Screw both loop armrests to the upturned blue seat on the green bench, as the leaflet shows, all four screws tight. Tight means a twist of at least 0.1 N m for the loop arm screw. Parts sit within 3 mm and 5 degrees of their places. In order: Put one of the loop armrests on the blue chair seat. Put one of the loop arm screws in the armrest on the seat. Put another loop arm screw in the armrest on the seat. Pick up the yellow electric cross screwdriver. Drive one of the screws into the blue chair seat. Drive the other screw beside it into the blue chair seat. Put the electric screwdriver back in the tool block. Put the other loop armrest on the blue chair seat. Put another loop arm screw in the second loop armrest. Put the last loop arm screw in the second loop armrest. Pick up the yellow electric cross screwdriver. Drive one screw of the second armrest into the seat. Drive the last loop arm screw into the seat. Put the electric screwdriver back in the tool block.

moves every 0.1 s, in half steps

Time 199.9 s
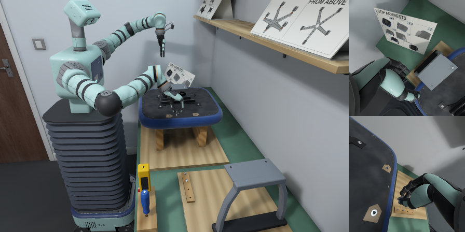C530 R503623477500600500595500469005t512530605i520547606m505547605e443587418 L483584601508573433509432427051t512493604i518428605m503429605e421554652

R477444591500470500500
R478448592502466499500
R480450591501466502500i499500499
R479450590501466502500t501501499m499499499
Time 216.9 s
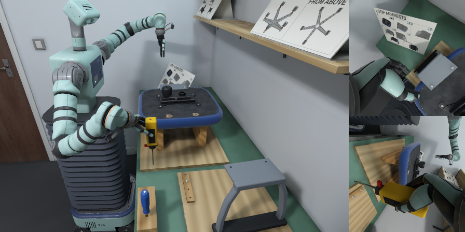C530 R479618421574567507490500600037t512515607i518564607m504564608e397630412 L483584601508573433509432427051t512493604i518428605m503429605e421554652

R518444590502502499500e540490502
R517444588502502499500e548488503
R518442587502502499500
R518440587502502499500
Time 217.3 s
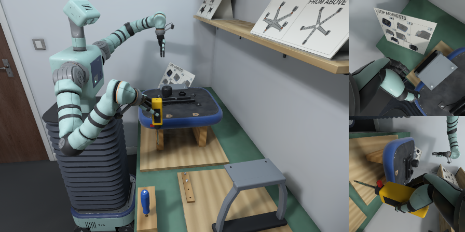C530 R483607440574567505493500600037t512515607i518564607m504564608e407626412 L483584600508574433509432427051t512493604i518428605m503429605e421554652

R515438586502502499500
R514436585502504499500e564458502
R515436582e571454507
R517434581502502499500e572446509
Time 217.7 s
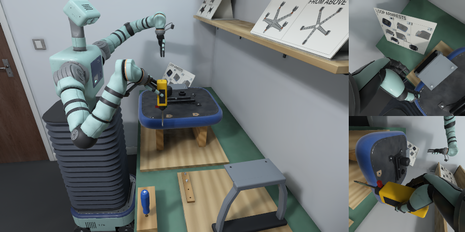C530 R488594459574568503495500600037t512515607i518564607m504564608e420616412 L483584601508574433509432427051t512493604i518428605m503429605e421554652

R515432579500504500500e572438514
R514430577500504500500
R514428577502504499500
R514428577501504497500
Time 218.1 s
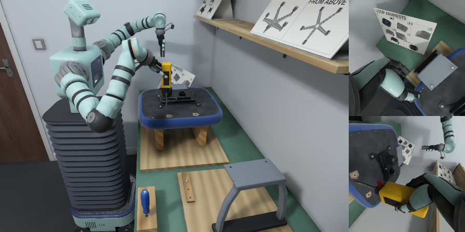C530 R492579479573568501499500600037t512515607i518564607m504564608e436600415 L483584601508574433509432427051t512493604i518428605m503429605e421554652

R514428577501504497500e569434547
R514430577502504499500e567436559
R516438584502504499500e562442562
R518448590502504499500e557446573
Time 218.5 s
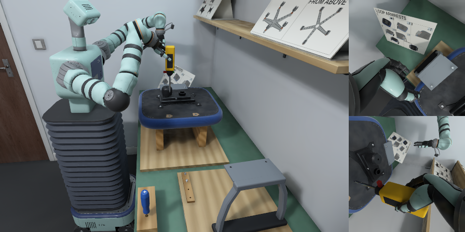C530 R496565497573568498502500600037t512515607i518564607m504564608e450585427 L483584601508574433509432427051t512493604i518428605m503429605e421554652

R518462594e550460577
R519476596501502497500e544470582
R519494596502504499500e538488581
R518508597502504499500e532500582
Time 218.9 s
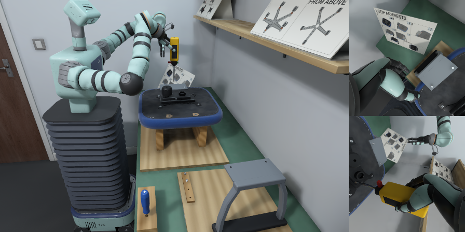C530 R501561518573569496505500600037t512515607i518564607m504564608e460577444 L483584601508573433509432427051t512493604i518428605m503429605e421554652

R518522594
R519532591501502497500
R518538590
R515540586502502499500
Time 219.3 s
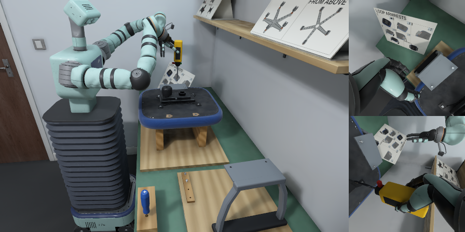C530 R506568539573569495507500600037t512515607i518564607m504564608e465580461 L483584601508573433509432427051t512493604i518428605m503429605e421554652

R517542585
R518542587501502497500
R518542587
R517540585
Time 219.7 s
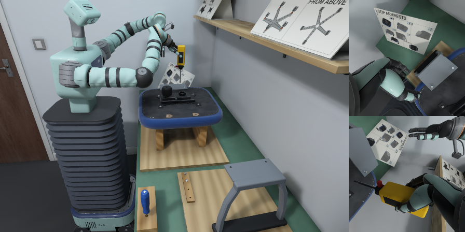C530 R510577557573569494509500600037t512515607i518564607m504564608e465583477 L483584601508573433509432427051t512493604i518428605m503429605e421554652

R514538577
R510532568502502499500e492492552
R509524552e493486539
R505512533e493496532
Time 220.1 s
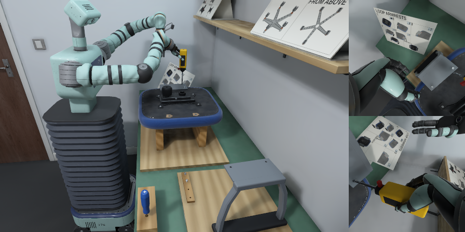C530 R514587575572569493510500600037t512515607i518564607m504564608e463582490 L483584601508573433509432427051t512493604i518428605m503429605e421554652

R502504513
hold
hold
hold
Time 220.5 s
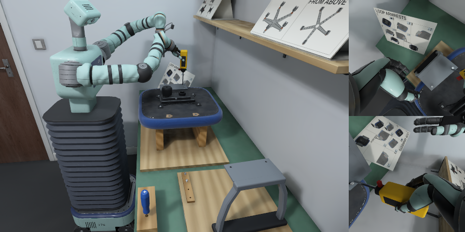C530 R515588577573568493509500600037t512515607i518564607m504564608e463583492 L483584601508573433509432427051t512493604i518428605m503429605e421554652

hold
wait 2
R495494496
hold
R497494495
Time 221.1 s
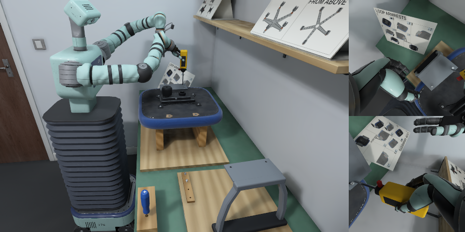C530 R515588577573568493509500600037t512515607i518564607m504564608e463583491 L483584601508573433509432427051t512493604i518428605m503429605e421554652

hold
hold
R501498494
R506502491
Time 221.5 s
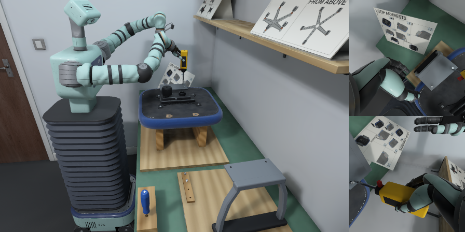C530 R516588576573568493509500600037t512515607i518564607m504564608e463583491 L483584601508573433509432427051t512493604i518428605m503429605e421554652

R506502491
R505502494
R503502498
R502500499
